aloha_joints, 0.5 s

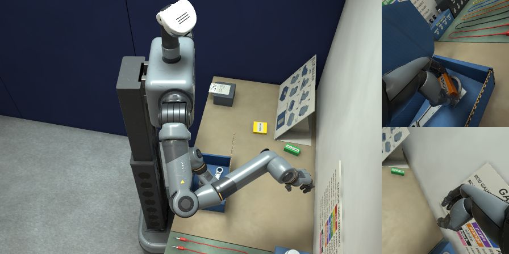R joints 2 57 -12 120 49 -62 11, 529 -299 1105, 0 0 -100, 93 38 0, 32, tips 17 23 123, 26 71 125, 6 71 125, -15 71 121. L joints -13 2 -79 76 -46 -47 58, 194 -189 845, 1 -1 -100, -79 61 -2, 55, tips 16 -11 124, 27 -83 125, 6 -83 125, -14 -43 56. Torso joints 878. Base. Camera 177 -1084 2406, -4 64 -77, 100 3 -2
[-0.229, 0.028, -1.373, 1.331, -0.799, -0.817, 1.019, 0.57, 0.016, -0.011, 0.124, 0.027, -0.083, 0.125, 0.006, -0.083, 0.125, -0.014, -0.043, 0.056, 0.030, 0.993, -0.215, 2.097, 0.860, -1.082, 0.199, 0.33, 0.017, 0.023, 0.123, 0.026, 0.071, 0.125, 0.006, 0.071, 0.125, -0.015, 0.071, 0.121, 0.878, 0.000, 0.000, 0.000]

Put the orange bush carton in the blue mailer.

[-0.228, 0.029, -1.372, 1.325, -0.800, -0.814, 1.021, 0.62, 0.016, -0.009, 0.124, 0.027, -0.086, 0.125, 0.006, -0.086, 0.125, -0.013, -0.043, 0.056, 0.030, 0.994, -0.214, 2.099, 0.860, -1.083, 0.200, 0.33, 0.017, 0.022, 0.124, 0.026, 0.071, 0.125, 0.006, 0.071, 0.125, -0.015, 0.071, 0.121, 0.877, 0.000, 0.000, 0.000]
